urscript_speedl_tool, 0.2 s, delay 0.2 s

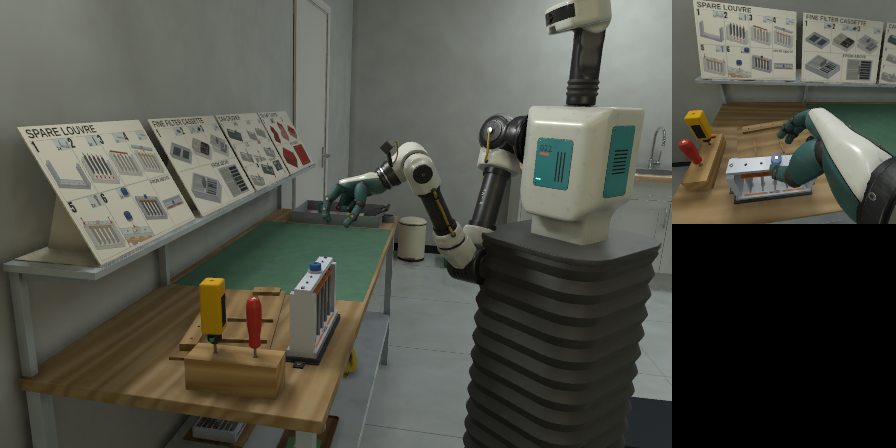R 10 270 1178, -41 83 -38, -81 -15 57, 40, tips 15 19 124, 24 74 126, 6 74 125, -10 40 66, -22 39 59. Base. Camera 580, 1 23 97, 100 -2 0

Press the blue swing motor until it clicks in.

halt
